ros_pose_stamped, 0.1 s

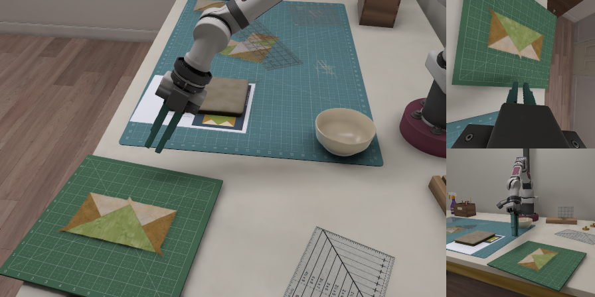R 155 -623 89, 19 -47 -86, -17 -88 44, 10. Camera 761 -481 605, -76 -2 -65, -2 100 0
pose: {position: {x: 0.1546, y: -0.6225, z: 0.0890}, orientation: {x: 0.963, y: -0.061, z: 0.116, w: 0.235}}
gripper: {position: 0.0105}

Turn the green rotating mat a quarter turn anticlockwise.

pose: {position: {x: 0.1440, y: -0.6176, z: 0.1162}, orientation: {x: 0.964, y: -0.061, z: 0.116, w: 0.232}}
gripper: {position: 0.0433}
